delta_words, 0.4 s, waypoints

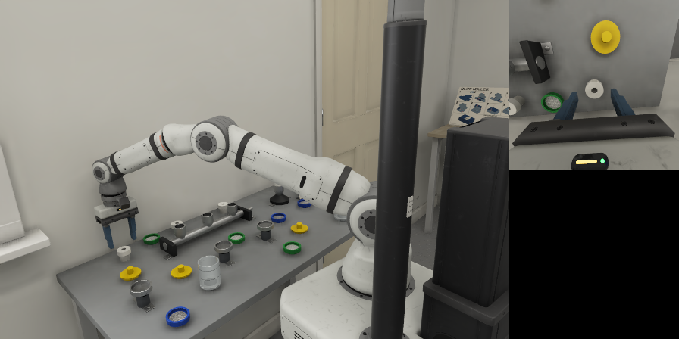R -432 517 1002, 0 100 0, -72 0 -69, 62. Base. Camera 585, -2 30 95, 100 6 0

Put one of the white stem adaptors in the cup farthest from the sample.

R left 1 down 23 away 1 close 6 B500500500
